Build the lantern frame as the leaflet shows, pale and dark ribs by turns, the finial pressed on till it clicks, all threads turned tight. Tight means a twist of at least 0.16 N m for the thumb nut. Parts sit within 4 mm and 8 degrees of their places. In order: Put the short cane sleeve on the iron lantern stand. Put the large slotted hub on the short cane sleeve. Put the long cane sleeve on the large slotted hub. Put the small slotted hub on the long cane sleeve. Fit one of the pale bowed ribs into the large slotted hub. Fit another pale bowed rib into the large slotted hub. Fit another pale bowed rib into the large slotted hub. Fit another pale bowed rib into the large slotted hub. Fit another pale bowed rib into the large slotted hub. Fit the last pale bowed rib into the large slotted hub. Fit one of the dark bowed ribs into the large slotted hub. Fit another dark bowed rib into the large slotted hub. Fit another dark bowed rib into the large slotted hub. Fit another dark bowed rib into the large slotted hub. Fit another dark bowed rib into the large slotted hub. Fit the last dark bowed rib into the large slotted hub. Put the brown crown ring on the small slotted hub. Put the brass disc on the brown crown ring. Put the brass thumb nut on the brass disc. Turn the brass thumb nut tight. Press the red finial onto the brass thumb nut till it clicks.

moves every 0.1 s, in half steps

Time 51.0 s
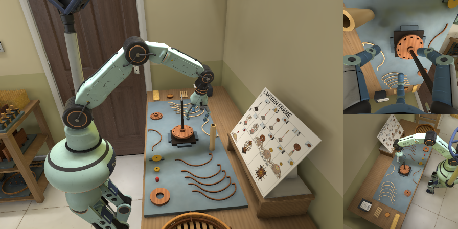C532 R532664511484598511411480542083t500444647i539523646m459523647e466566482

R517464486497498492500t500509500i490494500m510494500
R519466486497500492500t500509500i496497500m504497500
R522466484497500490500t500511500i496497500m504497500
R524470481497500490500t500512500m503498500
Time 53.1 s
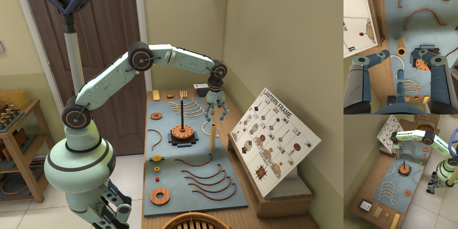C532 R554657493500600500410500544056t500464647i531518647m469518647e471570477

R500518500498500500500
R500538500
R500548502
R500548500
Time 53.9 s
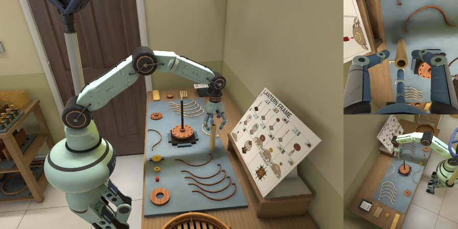C532 R554671493500600499410500544056t500464647i531518647m469518647e475575478

hold
Rt500507500i495497500m505497500
Rt500513500i490494500m511494500
Rt500513500i490494500
Rt500513500i490494500m511494500
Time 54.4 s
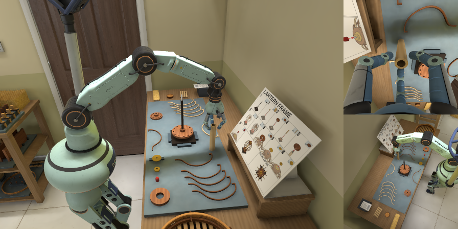C532 R554671493500600499410500544037t500474647i524514647m477513647e474575478

Rt500506500i491495500m505497500
Rt500506500i495498500m505497500
Rt500504498i496498498m504497498
Rt500510495i490494494m512493494
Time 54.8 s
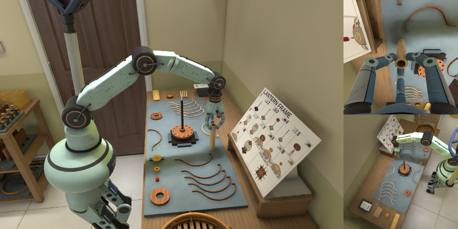C532 R554671493500600499410500544027t500480648i519511647m481511648e474575478

Rt500512494i487492492m515492492
Ri486492492m515492492
Rt500512495i485492493m516492492
Ri485492493
Rt500512494i484491492m516491491
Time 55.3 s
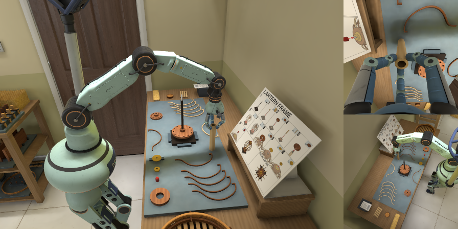C532 R554671493500600499410500544024t500482646i519511646m482510646e474575478

R500496500t500512494m517491491
R500480500i483491491
R500462500t500513494
R500446500i482490491m518490491
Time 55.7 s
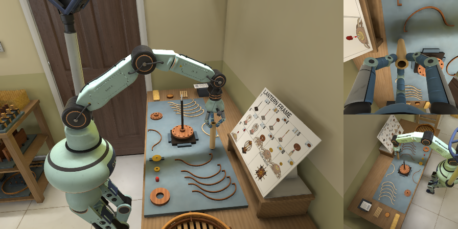C532 R554667493500600499410500544024t500482646i519511646m482510646e473574478

R496434502500500502500i482490490m518490490
R487424511500498502500i481490490m519490490
R476418519500496500500t500514494
R466412524500496500500t500514493m520490489
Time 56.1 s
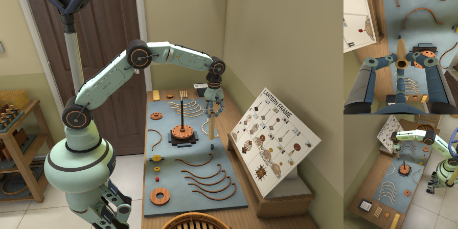C532 R551651495500600500410500543024t500482646i519511646m482510646e468567478

R459410529500494500500i480489489
R459408530500492500500t500515493m521489489
R459406530500492498500
R457406531502494498500
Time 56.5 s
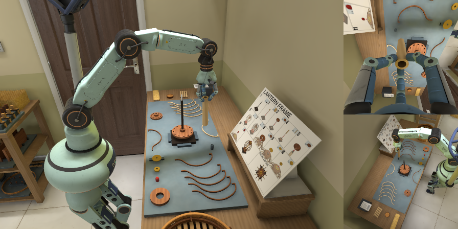C532 R544634500501600500408501539023t500483646i519511646m482510646e458556479

R457406531502494496500
R459406530502492496500
R459406530502492496500
R459408530503492494500
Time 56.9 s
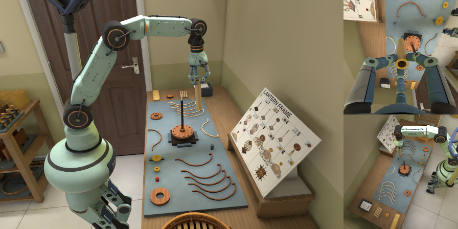C532 R533611508506600501406505533023t500483646i519511646m482510646e447548479

R459408529503492494500
R457408529503490494500
R457416533503490494500
R452450539500490504500
